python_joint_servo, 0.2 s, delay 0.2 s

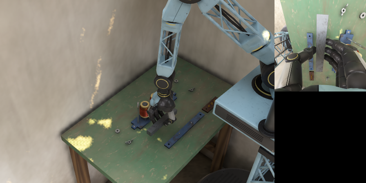R joints -37 43 -1 133 8 4 25, 417 263 939, 0 0 -100, 100 7 0, 22, tips 0 -23 175, 30 23 178, 0 23 178, -30 23 178. Torso joints 700. Camera -345 1143 2269, 52 -49 -70, -69 -72 -1
arm.servo_j([-0.649, 0.755, -0.015, 2.328, 0.145, 0.061, 0.428])
arm.gripper.move(0.022)
arm.move_thumb(0.000, -0.023, 0.175)
arm.move_index(0.030, 0.023, 0.178)
arm.move_middle(0.000, 0.023, 0.178)
arm.move_ring(-0.030, 0.023, 0.178)
torso.move(0.700)

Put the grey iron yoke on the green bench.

arm.servo_j([-0.867, 0.834, -0.013, 2.264, 0.248, 0.048, 0.544])
arm.gripper.move(0.008)
arm.move_thumb(0.000, -0.005, 0.167)
arm.move_index(0.030, 0.012, 0.174)
arm.move_middle(0.000, 0.012, 0.174)
arm.move_ring(-0.030, 0.012, 0.174)
